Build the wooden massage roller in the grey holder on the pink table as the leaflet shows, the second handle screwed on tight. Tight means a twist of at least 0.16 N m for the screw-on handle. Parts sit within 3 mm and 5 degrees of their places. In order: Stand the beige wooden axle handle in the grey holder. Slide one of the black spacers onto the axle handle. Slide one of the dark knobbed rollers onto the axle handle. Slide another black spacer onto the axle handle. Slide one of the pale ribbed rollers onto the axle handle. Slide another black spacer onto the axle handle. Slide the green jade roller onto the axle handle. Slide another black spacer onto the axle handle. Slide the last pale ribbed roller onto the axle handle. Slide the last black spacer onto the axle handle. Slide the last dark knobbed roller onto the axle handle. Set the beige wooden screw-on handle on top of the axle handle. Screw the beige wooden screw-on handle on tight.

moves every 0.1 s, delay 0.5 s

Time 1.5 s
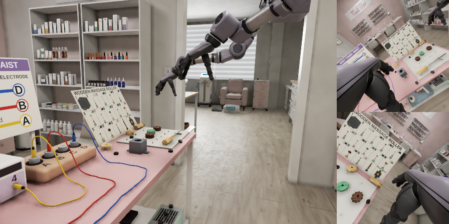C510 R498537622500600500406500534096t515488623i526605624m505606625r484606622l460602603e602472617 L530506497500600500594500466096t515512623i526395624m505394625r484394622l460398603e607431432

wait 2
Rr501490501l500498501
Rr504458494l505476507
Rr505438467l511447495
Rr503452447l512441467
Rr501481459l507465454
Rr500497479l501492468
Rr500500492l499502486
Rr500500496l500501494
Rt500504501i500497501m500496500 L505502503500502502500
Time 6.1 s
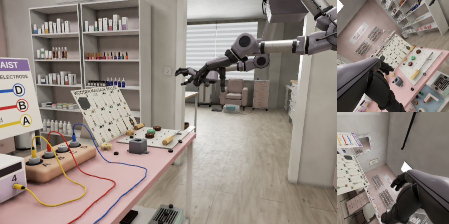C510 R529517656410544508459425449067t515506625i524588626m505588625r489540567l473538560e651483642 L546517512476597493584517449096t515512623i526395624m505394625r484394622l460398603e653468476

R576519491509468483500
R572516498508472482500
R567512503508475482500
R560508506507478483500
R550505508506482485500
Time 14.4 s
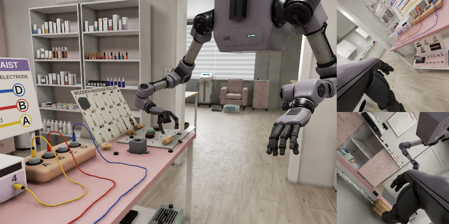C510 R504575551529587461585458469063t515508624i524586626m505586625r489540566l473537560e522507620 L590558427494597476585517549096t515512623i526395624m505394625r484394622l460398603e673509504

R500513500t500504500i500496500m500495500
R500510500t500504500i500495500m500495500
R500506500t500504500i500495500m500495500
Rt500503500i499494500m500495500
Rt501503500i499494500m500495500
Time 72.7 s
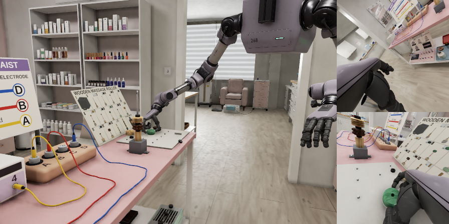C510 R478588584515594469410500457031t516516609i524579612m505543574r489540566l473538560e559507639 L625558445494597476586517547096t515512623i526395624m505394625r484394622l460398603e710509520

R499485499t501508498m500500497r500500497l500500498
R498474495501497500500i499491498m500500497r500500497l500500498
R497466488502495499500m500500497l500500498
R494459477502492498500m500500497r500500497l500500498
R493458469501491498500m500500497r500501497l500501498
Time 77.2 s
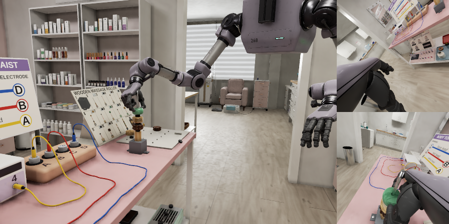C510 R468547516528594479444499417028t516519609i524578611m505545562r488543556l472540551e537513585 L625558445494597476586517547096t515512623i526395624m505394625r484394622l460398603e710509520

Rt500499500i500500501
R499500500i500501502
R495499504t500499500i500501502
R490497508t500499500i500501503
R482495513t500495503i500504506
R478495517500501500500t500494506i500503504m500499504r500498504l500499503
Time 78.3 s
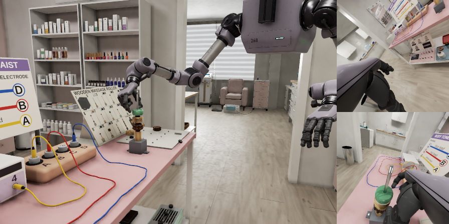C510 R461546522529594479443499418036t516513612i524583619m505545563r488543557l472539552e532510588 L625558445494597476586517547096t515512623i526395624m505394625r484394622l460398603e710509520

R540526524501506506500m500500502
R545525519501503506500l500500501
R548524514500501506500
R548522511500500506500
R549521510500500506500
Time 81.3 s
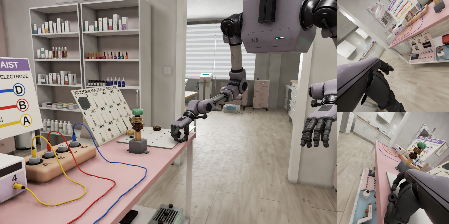C510 R517592550488597480426478437016t516524608i523566610m505543574r489540566l473538560e605523614 L625558445494597476586517547096t515512623i526395624m505394625r484394622l460398603e710509520

Rt500499500i500499500
R500499500t500502499i500498498m500500499r500500499l500500499
R500494500t501505498i500495497m500500497r500500497l500500497
R500486500t501507498i500495497
R497476498498502499500m500500497r500500497l500500498
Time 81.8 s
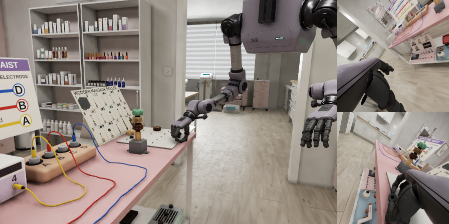C510 R517592550488597480426478437010t516527609i522560610m505543574r489540566l473538560e605523614 L625558445494597476586517547096t515512623i526395624m505394625r484394622l460398603e710509520

R493468496497504497500t501507498i500493497m500500497r500500497l500500498
R485461492495506495500m500500497l500500498
R478457488494508494500m500500497r500500497l500500498
R474457485494509494500
R472456483493509494500m500500497r500501497l500501498
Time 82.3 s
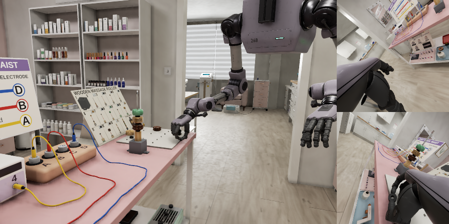C510 R516586549488597479425477438009t516528608i522560609m505543571r489540563l473538557e605522616 L625558445494597476586517547096t515512623i526395624m505394625r484394622l460398603e710509520

R472458483494509494500
R471458483494510495500m500500497r500501498l500501498
R471458483494510495500
R472459483494509495500
R471458483494510495500m500501499r500502499l500501499
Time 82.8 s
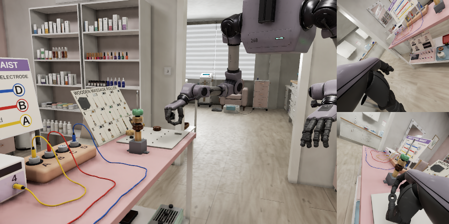C510 R505563542495595469415480452009t515528608i522560609m505544566r488541558l473538554e595524615 L625558445494597476586517547096t515512623i526395624m505394625r484394622l460398603e710509520

R471459483494510495500
R471460482494510494500
R471462480494511493500
R470466477494511492500
R470471475495510491500
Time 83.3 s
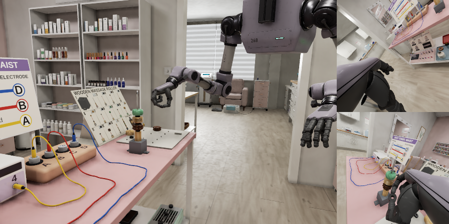C510 R488537532498591458405485473009t515528608i522560609m505544563r488543556l472540551e576526606 L625558445494597476586517547096t515512623i526395624m505394625r484394622l460398603e710509520

R473481476497510489500
R478492480499509489500
R488504488500505493500
R497511496500502498500
R501509500
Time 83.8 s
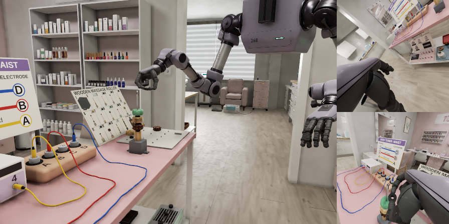C510 R473520521501586449400496491009t515528608i522560609m505545563r488543555l472540551e556523586 L625558445494597476586517547096t515512623i526395624m505394625r484394622l460398603e710509520

R501504500
hold
hold
R499502501
R499504502501500501500
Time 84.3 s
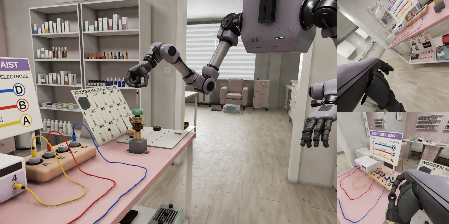C510 R468521515506585448400508500009t515528608i522560609m505545563r488543555l472540551e550520577 L625558445494597476586517547096t515512623i526395624m505394625r484394622l460398603e710509520

R499506502
R500507500
R500509500
R500512500
R500521500
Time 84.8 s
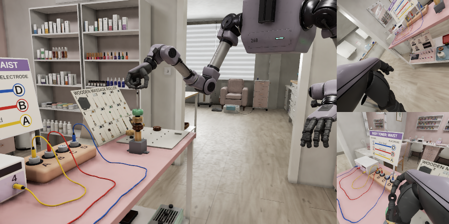C510 R467522515506585448400507500009t515528608i522560609m505545563r488543555l472540551e551520577 L625558445494597476586517547096t515512623i526395624m505394625r484394622l460398603e710509520

R500529500
R500533500
R501531500
R500524500
R500515500
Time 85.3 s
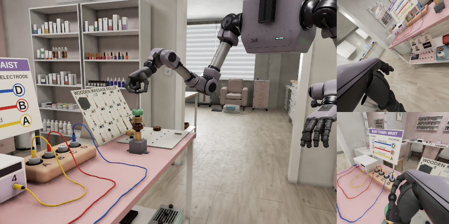C510 R467529515506586449400507500009t515528608i522560609m505545563r488543555l472540551e553521578 L625558445494597476586517547096t515512623i526395624m505394625r484394622l460398603e710509520

R500507500
hold
hold
hold
hold
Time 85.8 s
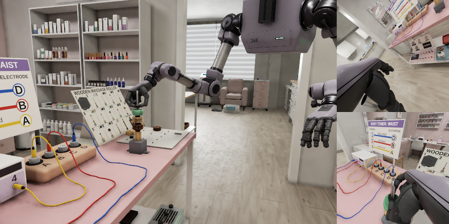C510 R467543515506585448400507500009t515528608i522560609m505545563r488543555l472540551e557523580 L625558445494597476586517547096t515512623i526395624m505394625r484394622l460398603e710509520

hold
R499500500
hold
R499499500
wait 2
R500501500t501505499i499494498
Rt501502499i500498499
Rt500499500i500501500
R500500501
R499499505t500499500i500501500
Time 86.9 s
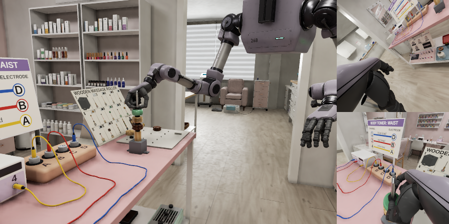C510 R467543515505585448400506500009t515528608i522560609m505545563r488543555l472540551e557523580 L625558445494597476586517547096t515512623i526395624m505394625r484394622l460398603e710509520

R498497512t500499500
R497496521t500497499i500503499
R497496529500501500500t500494500i501508499m500499503r500499503l500499502
R495501535501508499500t500492501i501511500m500499507r500499505l500499504
R492508539503516498500t500491502i501512501m500499507r500499505l500499504
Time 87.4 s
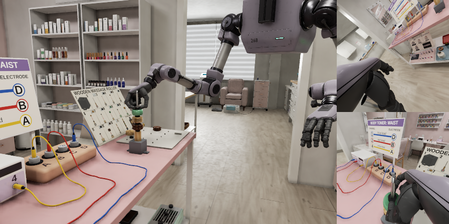C510 R467543517505585448400506500012t515526609i522561610m505545563r488543555l472540551e557523581 L625558445494597476586517547096t515512623i526395624m505394625r484394622l460398603e710509520

R489516541505522498500t500490506i501511504m500500506r500499505l500499505
R486522541506524498500t500490510i501508507m500500504r500499504l500499504
R485526542506525498500t500490512i501510511m500500503r500498504l500499503
R486526541505524499500t500491509i500507511
R486527542506524499500t500491505i501509507r500499502l500500501
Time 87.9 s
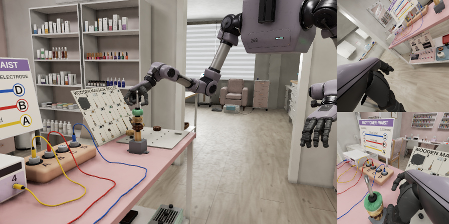C510 R464544533500586450401508513026t515517609i523573610m505543569r488542560l473539555e556523596 L625558445494597476586517547096t515512623i526395624m505394625r484394622l460398603e710509520

R487527542506524499500i501507503
R487527540505525500500t500498500m500500501
R487528540505525500500
R489529537506525500500
R491527530505523501500
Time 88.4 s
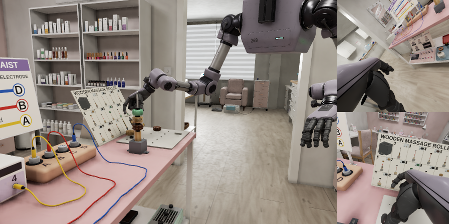C510 R455559559482592464420507559052t515500624i525591625m505543574r489540566l473538559e556522601 L625558445494597476586517547096t515512623i526395624m505394625r484394622l460398603e710509520

R495525517503516501500
R498522508502509500500
R500513502501504500500
hold
hold
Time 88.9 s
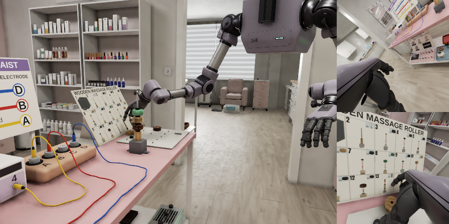C510 R449572578470594481450501586054t515499624i525594625m505543574r489540566l473538559e551521597 L625558445494597476586517547096t515512623i526395624m505394625r484394622l460398603e710509520

hold
R501509500t500505499i500495500
R502517500t500507497i499494498
R502519500t500507495i500494497
R501517499t500506493i500495493
R500514500t500505493i500496493
